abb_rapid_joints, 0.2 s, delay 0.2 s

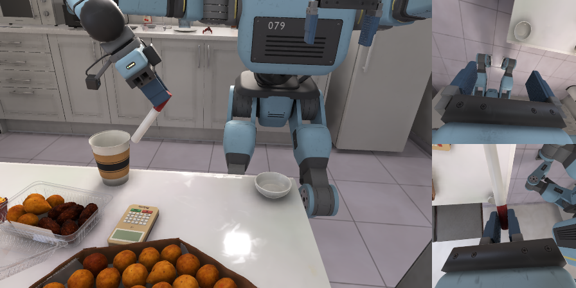R joints 99 61 -103 94 126 -75 -77, 597 -362 217, -11 53 -84, -98 -21 0, 17. L joints 102 13 -85 84 -79 98 -107, 590 -16 345, 0 0 -100, 0 -100 0, 94. Torso joints 226. Camera 1190 -218 411, -89 -3 -45, -5 100 3
T_ROB_R: MoveAbsJ [98.6,61.5,-102.8,93.6,125.8,-74.7,-76.5], vmax, fine, tool0;
T_ROB_R: g_MoveTo 17.0;
T_ROB_L: MoveAbsJ [101.8,12.5,-85.5,84.3,-79.1,98.1,-107.0], vmax, fine, tool0;
T_ROB_L: g_MoveTo 94.0;
Set_torso [225.6];

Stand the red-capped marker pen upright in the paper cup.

T_ROB_R: MoveAbsJ [94.1,64.8,-97.8,84.1,141.5,-85.0,-90.6], vmax, fine, tool0;
T_ROB_R: g_MoveTo 0.0;
